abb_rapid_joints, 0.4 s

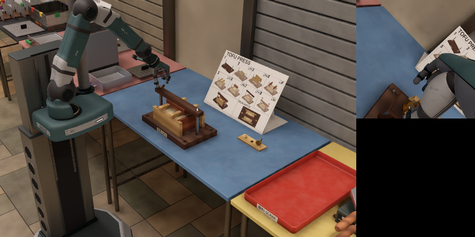R joints -86 19 118 6 -2, 82 525 999, 1 0 -100, 4 100 0, 34, tips 4 12 123, 15 78 125, 6 43 74. Torso joints 653. Base. Camera 1604 -751 1965, -64 58 -51, 67 74 -1
MoveAbsJ [-86.4,19.2,118.4,5.6,-1.6], vmax, fine, tool0;
g_MoveTo 33.5;
Set_thumb [4.3,12.2,123.2];
Set_index [15.4,78.2,124.9];
Set_middle [6.5,43.2,74.1];
Set_torso [652.9];
Set_base [0.0,0.0,0.0];

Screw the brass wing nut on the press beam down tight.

MoveAbsJ [-84.9,18.6,119.2,5.2,-0.5], vmax, fine, tool0;
g_MoveTo 13.3;
Set_thumb [39.4,33.1,119.0];
Set_index [15.4,78.1,124.9];
Set_middle [6.5,43.7,73.6];
Set_base [-0.1,0.0,0.0];
